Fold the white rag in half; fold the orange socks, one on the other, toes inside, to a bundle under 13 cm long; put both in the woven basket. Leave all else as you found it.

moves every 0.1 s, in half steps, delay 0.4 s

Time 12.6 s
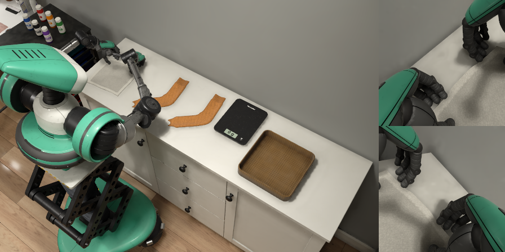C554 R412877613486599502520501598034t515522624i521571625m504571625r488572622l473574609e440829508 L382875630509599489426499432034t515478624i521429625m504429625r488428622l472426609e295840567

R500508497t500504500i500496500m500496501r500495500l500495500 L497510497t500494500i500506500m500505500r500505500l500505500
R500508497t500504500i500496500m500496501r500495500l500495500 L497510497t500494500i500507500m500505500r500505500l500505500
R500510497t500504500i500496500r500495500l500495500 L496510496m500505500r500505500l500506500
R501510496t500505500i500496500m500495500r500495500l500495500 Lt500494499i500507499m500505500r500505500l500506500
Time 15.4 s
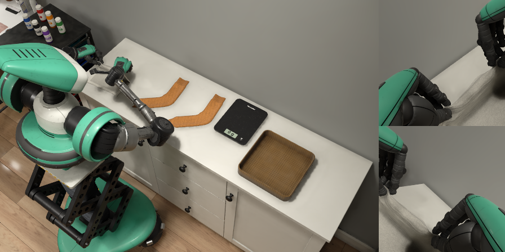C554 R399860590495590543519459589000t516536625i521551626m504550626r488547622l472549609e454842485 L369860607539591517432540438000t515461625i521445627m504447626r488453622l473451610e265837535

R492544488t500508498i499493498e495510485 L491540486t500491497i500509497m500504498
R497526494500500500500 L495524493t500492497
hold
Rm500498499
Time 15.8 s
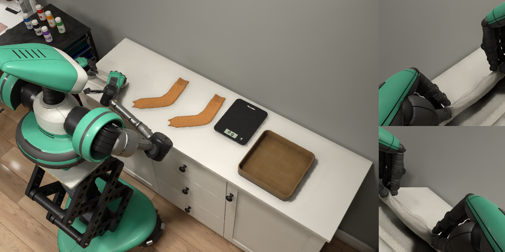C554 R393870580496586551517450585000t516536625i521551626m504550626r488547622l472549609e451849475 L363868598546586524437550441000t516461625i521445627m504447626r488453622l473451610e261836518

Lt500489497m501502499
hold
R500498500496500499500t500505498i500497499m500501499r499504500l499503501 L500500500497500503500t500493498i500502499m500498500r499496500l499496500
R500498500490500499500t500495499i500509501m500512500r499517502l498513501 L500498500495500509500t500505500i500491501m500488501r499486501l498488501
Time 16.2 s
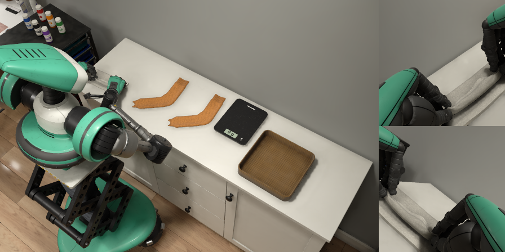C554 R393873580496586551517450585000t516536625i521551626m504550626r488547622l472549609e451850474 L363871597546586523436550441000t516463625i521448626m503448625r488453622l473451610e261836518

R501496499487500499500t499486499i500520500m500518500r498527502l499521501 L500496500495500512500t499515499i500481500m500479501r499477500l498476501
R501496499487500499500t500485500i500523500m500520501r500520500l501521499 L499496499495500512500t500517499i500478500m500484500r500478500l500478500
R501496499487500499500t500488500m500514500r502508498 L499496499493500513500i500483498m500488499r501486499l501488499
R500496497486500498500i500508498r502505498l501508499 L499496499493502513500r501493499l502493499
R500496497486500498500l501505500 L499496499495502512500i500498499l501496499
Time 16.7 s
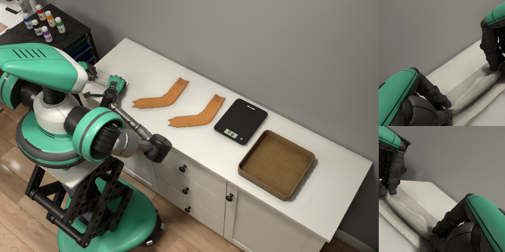C554 R393873580496588548517453587003t515534625i521551626m504553625r487552622l471553610e451849475 L363871597543588522435547440003t515464625i521447626m504445626r487449622l472447610e262836518

R499496499486500498500l501503500 L499496499495500512500r500498500
R501498499486500498500 L499496499493500513500e508508515
R501496499486500501500 L499496499493500513500
R501476490489508500500 L497482500492500512500
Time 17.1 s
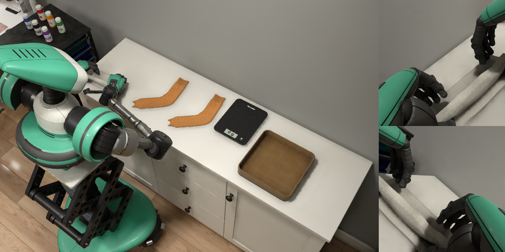C554 R393872579497592538517463591039t515520624i521574625m503574626r488572622l472575609e451847479 L362871597534592517430537439040t515481624i521426626m504426625r487426621l472425610e262837522

R500450479493520502500e490494520 L492460503488502510500
R506436470493530505500e488496522 L494442516483504509500
R514436464493534505500 L503436535481506512500
R537458460493536505500 L511434550479506514500
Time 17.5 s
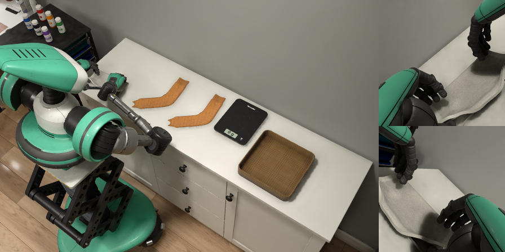C554 R394871578498596528517472595040t515519624i521574625m503574626r488575622l473577609e450846482 L361870596525596513428528437040t515481624i521426625m504426625r487425621l472423609e263838526

R558482458493538505500 L514434559478504512500
R573500453493538505500 L515440555481504512500e516410601
R579506450493536505500 L513448548483504509500e515406581
R580508451492536503500 L507464531490502505500e509436546
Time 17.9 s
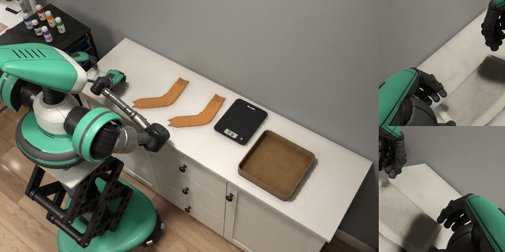C554 R395860572500597524535477591040t515519624i521574625m503574626r488575622l473577609e448846485 L360860599519598502424516436040t515481624i521426625m504426625r487425621l472423609e263833539

R580512451492538503500
R579510453493538505500e521498457
R580510451493536505500e522496455
R580508451493536505500e521496457
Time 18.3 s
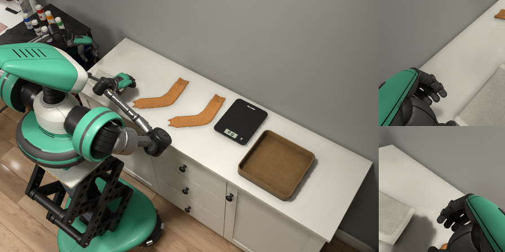C554 R411859561503598519561484577040t515519624i521574625m503574626r488575622l473577609e452848477 L363846611510599486422499438040t515481624i521426625m504426625r487425622l472423609e267812563

R580510451492538503500 L500500500
R579510453492536503500e535476465
R579510453493536505500e572430469
R580508451493536505500e578414468
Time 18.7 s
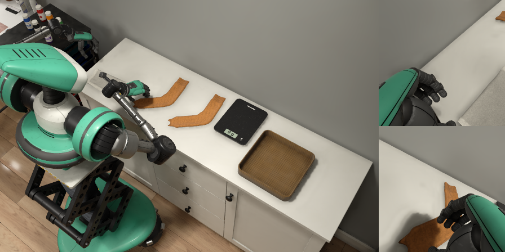C554 R426860551504599513578489561040t515519624i521574625m503574626r488575622l473577609e456848470 L363845612510598485422498438040t515481624i521426625m504426625r487425622l472423609e267811563

R581508450490538505500e557430465
R574514454490536505500e534454463
R568520459493536505500e520470467
R552538469494526503500e510486468
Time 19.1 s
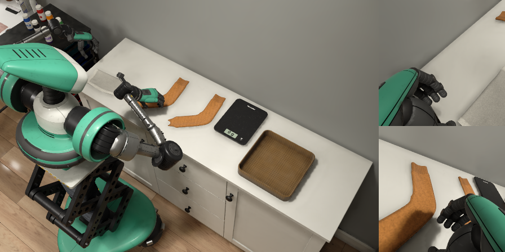C554 R445863540503600507594495535040t515519624i521574625m503574626r488575622l473577609e469836459 L363845612510598485422499438040t515481624i521426625m504426625r487425622l472423609e267811563

R536556479496514502500e502500472
R519556488
R507542495
R500522500
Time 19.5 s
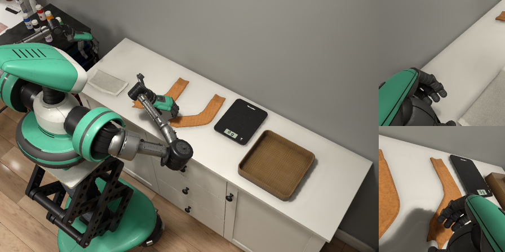C554 R461867530500600501600500509040t515519624i521574625m503574626r488575622l473577609e474829452 L363845612510598485422499438040t515481624i521426625m504426625r487425622l472423609e267811563

hold
Ri500501501m501501501
Ri500501501m501501501
Rt500501500m501500501r500499500
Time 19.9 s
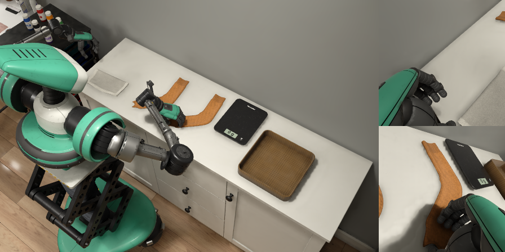C554 R465876528500600500600500505039t515519624i521573625m503573625r488575622l473577609e473830449 L363845612510598485422499438040t515481624i521426625m504426625r487425621l472423609e267812563

Rt500505500i500496500m500496500r500495500l500496500
R500510500
Rt500505500i500496500m500496500r500495500l500496500
R500510500t500504500i500496500m500496500r500495500l500496500
R501510499t500504500i500496500m500496500r500495500l500496500
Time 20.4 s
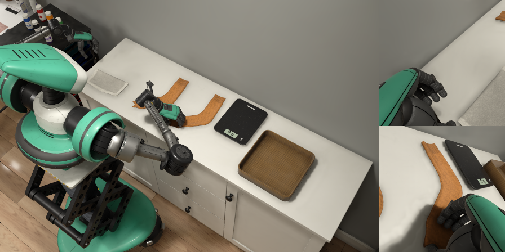C554 R464876528501600500600499505039t515520624i521573625m504573625r488574622l473577609e473830449 L363845612510598485422499438040t515481624i521426625m504426625r487425622l472423609e267812563

Rt500504500m500496501r500495500l500495500
R501510499t500505500i500496501m500496501r500495500l500495500
Rt500505500m500496501r500495500l500495500
R501510499t500505500i500496500m500496500r500495500l500495500
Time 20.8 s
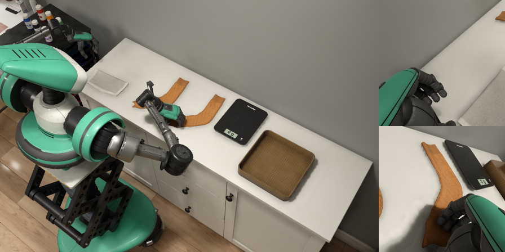C554 R465876528501600500600499505031t515524624i521570625m504569625r488568622l473572609e473830449 L363845612510598485422499438040t515481624i521426625m504426625r487425621l472423609e267812563

Rt500505500i500494500m500495500r500495500l500495500
R500510500t500505500m500495500r500495500l500494500
R500510500t500505500i500496500m500496500r500495500l500494500
R501510499t500505500i501495500m500496500r500495500l500494500
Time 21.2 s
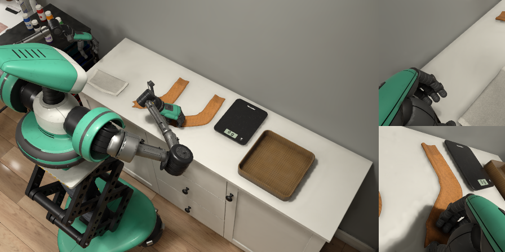C554 R466876528501600500600499505020t515529625i521565626m504563625r488561622l472565609e474830448 L363845612510598485422499438040t515481624i521426625m504426625r487425622l472423609e267812563

Rt500506499i501495500m500496500r500495500l500494500
R501510499t499507499m500496500r500495500l500494500
R503510500t499507499i500496500m500496500r500494500l500494500
Ri500496501m500496501l500495500
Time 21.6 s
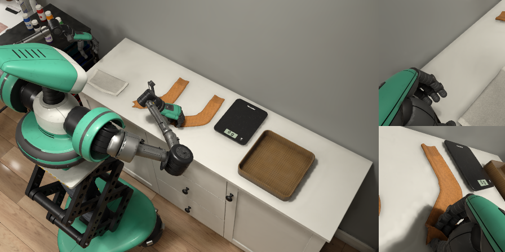C554 R466876528501600500600499505011t515533625i520560625m504558625r488556622l472559609e474830448 L363845612510598485422499438040t515481624i521426625m504426625r487425622l472423609e267812563

R500510500t500505500m500496501
R501510499t500507500i500499500m500496500
Rt500505499i500498499m500499500
R500490500500498500500t501511497i499494498m500498499
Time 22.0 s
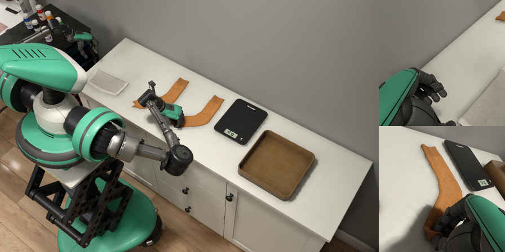C554 R467876528501600500600499505001t515538625i521554625m504553625r488550622l472552610e474830448 L363845612510598485422499438040t515481624i521426625m504426625r487425622l472423609e267812563

R501458501501496499500t501515494i499492497m500496498
R507426507503494497500t501518494i499491497
R513408507503492497500e517466505
R522406509503492497500e519462503
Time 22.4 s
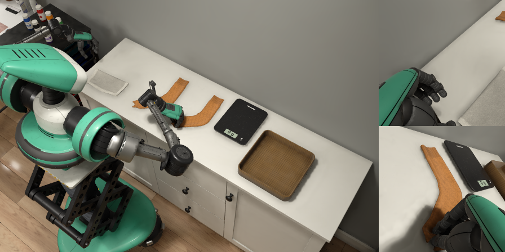C554 R467876528500600500600500505000t515537626i521551626m504550626r488547622l472549610e474829448 L363845612510598485422499438040t515481624i521426625m504426625r487425622l472423609e267812563

R533410511503492497500e516464504
R542414514503492497500e513466504
R546414515503494497500e512468505
R542416525504492496500e511470515
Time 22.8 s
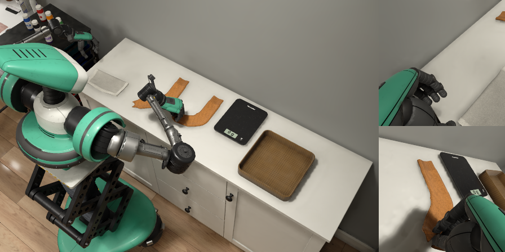C554 R469860529502600502599498510000t515538625i521551626m504550625r488547622l472549610e477823449 L363845612510598485422499438040t515481624i521426625m504426625r487425622l472423609e267811563

R535418535504492496500
R526424548503490497500
R517428562501490499500
R506438573501488499500
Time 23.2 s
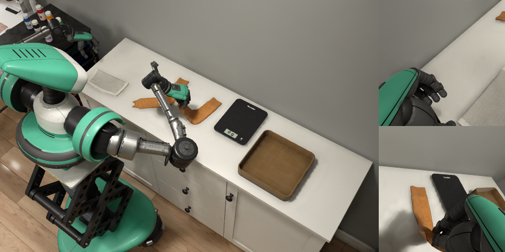C554 R477843532504600504599496515000t515538625i521551626m504550625r488547622l472549610e479818449 L363845612510598485422499438040t515481624i521426625m504426625r487425622l472423609e267811563

R496448581501488499500
R490456585501490499500
R487458588501490499500
R485460587501490499500
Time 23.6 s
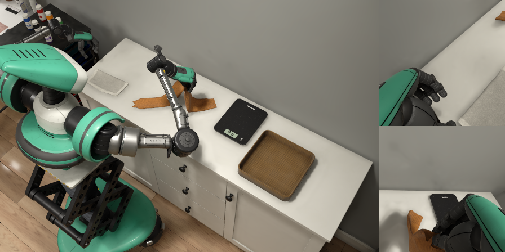C554 R483827542505600506597494522000t515538625i521551626m504550625r488547622l472549610e480813459 L363845612510598486422499438040t515481624i521426625m504426625r487425622l472423609e267811563

R485460587501490499500e475464572
R487462586501490499500e472460566
R487464583503490500500
R487470570503492500500
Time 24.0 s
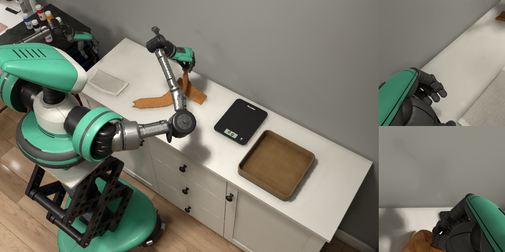C554 R482817560505600506595494530000t515538625i521551626m504550625r488547622l472549610e477808477 L363845612510598486422499438040t515481624i521426625m504426625r487425622l472423609e267811563

R491478551501494499500
R496486529501496499500
R499494510
hold
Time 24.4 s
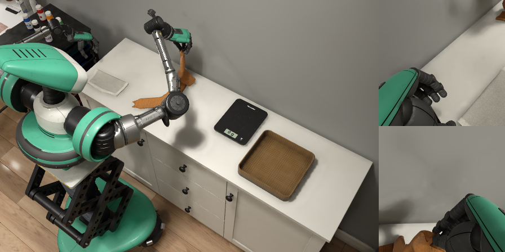C554 R478808581504600507592494538000t515538625i521551626m504550625r488547622l472549610e469798495 L363845612510598485422499438040t515481624i521426625m504426625r487425622l472423609e267811563

R501502499
hold
R500500500
hold
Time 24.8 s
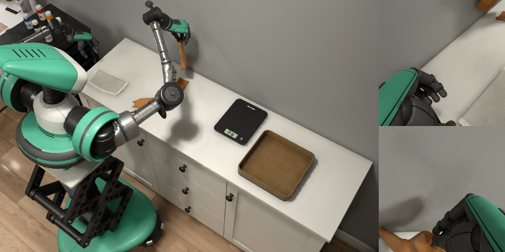C554 R477805586504600507592493540000t515538625i521551626m504550625r488547622l472549610e466796498 L363845612510598485422499438040t515481624i521426625m504426625r487425622l472423609e267811563

hold
hold
hold
hold
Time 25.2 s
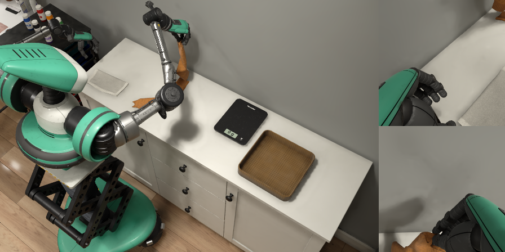C554 R478805586504600507592493540000t515538625i521551626m504550625r488547622l472549610e467797498 L363845612510598485422499438040t515481624i521426625m504426625r487425622l472423609e267811563

hold
hold
hold
hold
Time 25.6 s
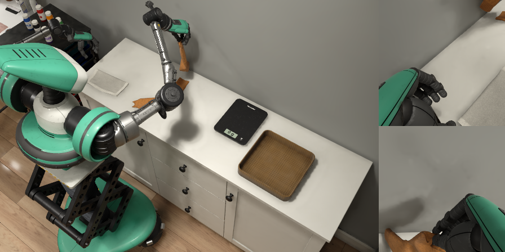C554 R478805586504600507592493540000t515538625i521551626m504550625r488547622l472549610e467797498 L363845612510598485422499438040t515481624i521426625m504426625r487425622l472423609e267811563

hold
hold
hold
hold
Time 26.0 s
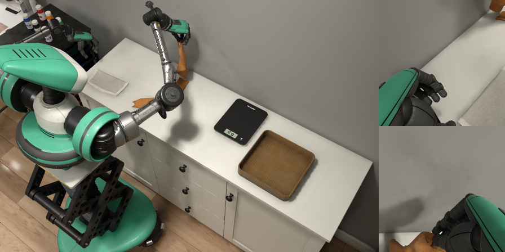C554 R478805586504600507592493540000t515538625i521551626m504550625r488547622l472549610e467797498 L363845612510598485422499438040t515481624i521426625m504426625r487425622l472423609e267811563

hold
hold
hold
hold
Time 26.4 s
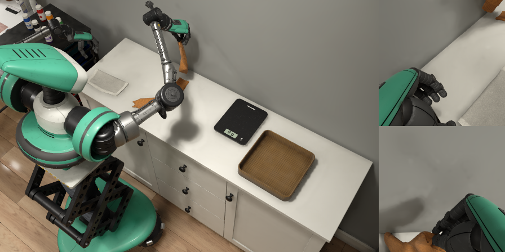C554 R478805586504600507592493540000t515538625i521551626m504550625r488547622l472549610e467797498 L363845612510598485422499438040t515481624i521426625m504426625r487425622l472423609e267811563

hold
hold
hold
hold
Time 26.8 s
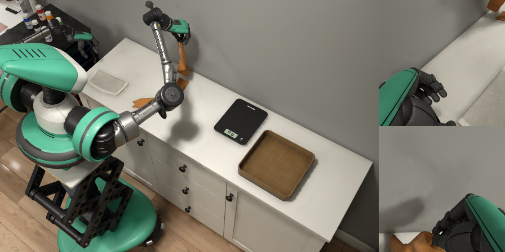C554 R478805586504600507592493540000t515538625i521551626m504550625r488547622l472549610e467797498 L363845612510598485422499438040t515481624i521426625m504426625r487425621l472423609e267811563

hold
hold
hold
hold
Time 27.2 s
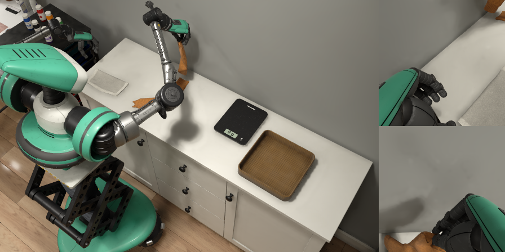C554 R478805586504600507592493540000t515538625i521551626m504550625r488547622l472549610e467797498 L363845612510598485422499438040t515481624i521426625m504426625r487425622l472423609e267811563

hold
hold
hold
hold
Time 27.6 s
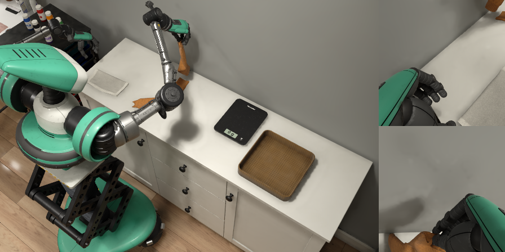C554 R478805586504600507592493540000t515538625i521551626m504550625r488547622l472549610e467797498 L363845612510598485422499438040t515481624i521426625m504426625r487425622l472423609e267811563

hold
hold
hold
hold
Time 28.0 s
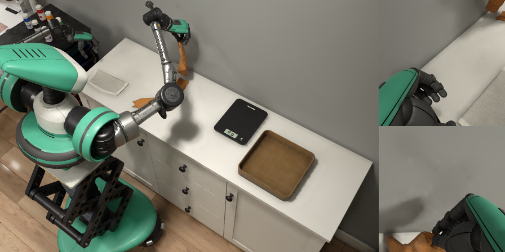C554 R478805586504600507592493540000t515538625i521551626m504550625r488547622l472549610e467797498 L363845612510598485422499438040t515481624i521426625m504426625r487425622l472423609e267811563

hold
hold
hold
hold
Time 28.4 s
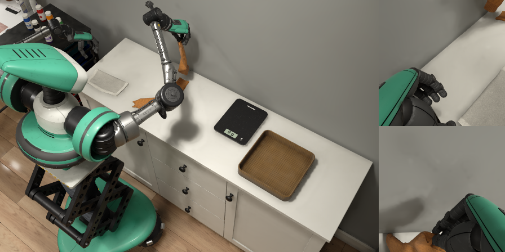C554 R478805586504600507592493540000t515538625i521551626m504550625r488547622l472549610e467797498 L363845612510598485422499438040t515481624i521426625m504426625r487425622l472423609e267811563

hold
hold
hold
hold
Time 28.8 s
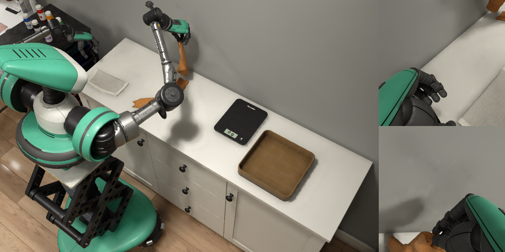C554 R478805586504600507592493540000t515538625i521551626m504550625r488547622l472549610e467797498 L363845612510598485422499438040t515481624i521426625m504426625r487425622l472423609e267811563

hold
hold
hold
R504500498501486496500
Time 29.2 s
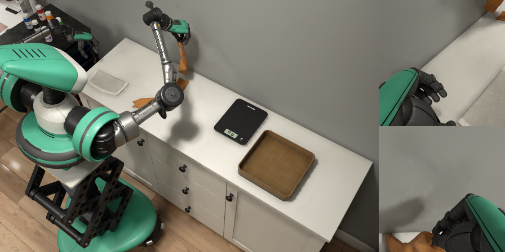C554 R478805586504600507592493540000t515538625i521551626m504550625r488547622l472549610e467797498 L363845612510598485422499438040t515481624i521426625m504426625r487425622l472423609e267811563

R507500498501472493500
R508500497502468491500
R507500495502468491500
R508500497501468490500
